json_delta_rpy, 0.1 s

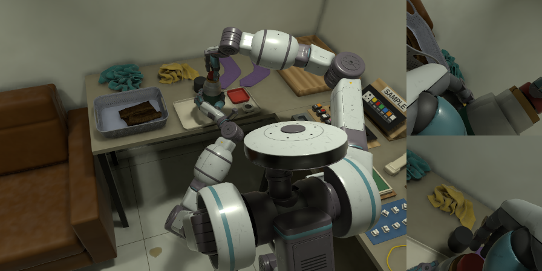R 859 -23 1036, 0 2 -100, 100 2 0, 53, tips 21 21 153, 30 95 155, 6 94 154. L 845 -19 919, 92 -40 0, -40 -92 -2, 78, tips 26 -10 154, 31 -109 155, 6 -109 154. Base. Camera -271 370 1890, 65 -20 -73, -28 -96 2

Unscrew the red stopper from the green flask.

{"right": {"position": {"x": 0.6, "y": -0.9, "z": -0.4}, "rotation": {"roll": -0.2, "pitch": 0.1, "yaw": -11.8}}, "left": {"grip": 0.54}}
